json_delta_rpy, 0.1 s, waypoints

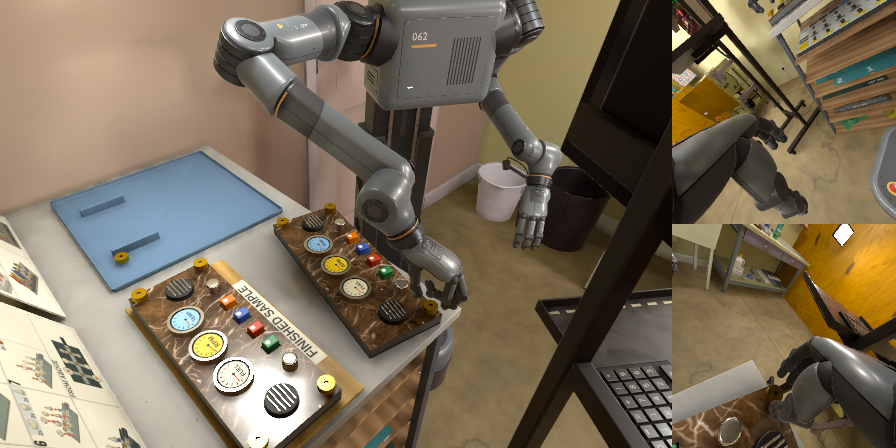R 562 -177 952, 0 0 -100, 56 83 0, 34, tips 16 21 123, 26 72 125, 6 72 124, -13 40 67. L 252 250 782, 0 0 -100, -87 50 0, 80, tips 17 2 123, 28 -94 124, 6 -95 125, -17 -96 121. Base. Camera 1066 -492 1533, -77 20 -60, 24 97 1

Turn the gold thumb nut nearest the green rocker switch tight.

{"right": {"position": {"x": -0.1, "y": 0.0, "z": 4.4}, "thumb": {"thumb_x": 0.1, "thumb_y": -0.5, "thumb_z": 0.0}, "index": {"index_x": 0.4, "index_y": 0.0, "index_z": 0.0}, "middle": {"middle_x": 0.0, "middle_y": -0.4, "middle_z": 0.0}, "ring": {"ring_x": 0.0, "ring_y": 0.0, "ring_z": 0.1}}, "left": {"position": {"x": 0.3, "y": 0.3, "z": 0.1}, "thumb": {"thumb_x": 0.4, "thumb_y": 0.4, "thumb_z": 0.3}, "index": {"index_x": 0.1, "index_y": 0.2, "index_z": 0.0}, "middle": {"middle_x": 0.0, "middle_y": 0.6, "middle_z": 0.0}, "ring": {"ring_x": 0.5, "ring_y": 0.1, "ring_z": 0.0}}}
